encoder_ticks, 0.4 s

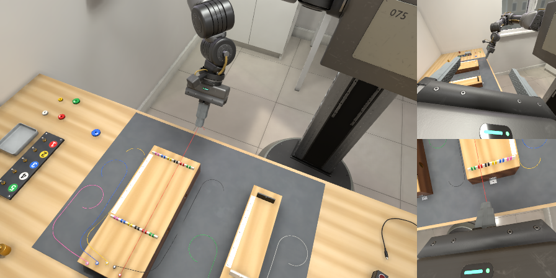R joints 112 74 -123 135 -57 -26 -44, 452 -400 908, 50 6 -86, 13 -99 0, 0. L joints 48 45 -19 114 -59 36 -126, 464 150 1141, -6 -100 -7, -94 8 -32, 110. Torso joints 693. Camera 880 -149 1536, -51 -26 -82, -51 86 4
3325,2892,654,3582,1395,1748,1543,0,2596,2561,1834,3350,1375,2456,613,110,693

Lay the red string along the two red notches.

3304,2897,650,3578,1416,1732,1525,0,2596,2561,1835,3350,1376,2456,613,110,693
